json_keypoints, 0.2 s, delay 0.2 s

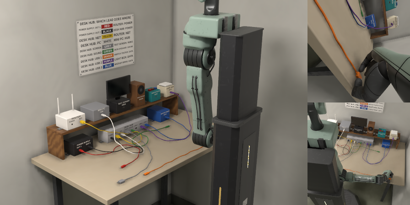R 190 -540 782, -1 -58 -81, 99 -12 7, 11, tips 21 36 128, 23 79 131, 8 52 90, -13 48 80. Base. Camera -857 1599 1760, 57 -76 -32, -80 -60 0
{"arm": {"points": [191.0, -470.3, 879.9, 174.6, -538.1, 781.0, 205.2, -541.7, 783.2], "thumb": [21.0, 35.5, 127.6], "index": [23.2, 78.6, 130.5], "middle": [8.3, 52.3, 89.9], "ring": [-13.3, 48.3, 80.1]}, "base": [0.0, 0.0, 0.000]}

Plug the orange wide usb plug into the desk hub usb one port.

{"arm": {"points": [190.8, -470.1, 875.3, 177.7, -538.0, 776.5, 201.8, -540.8, 778.2], "thumb": [22.0, 38.5, 128.6], "index": [24.4, 71.4, 130.6], "middle": [8.2, 52.3, 90.0], "ring": [-13.4, 48.3, 80.2]}}
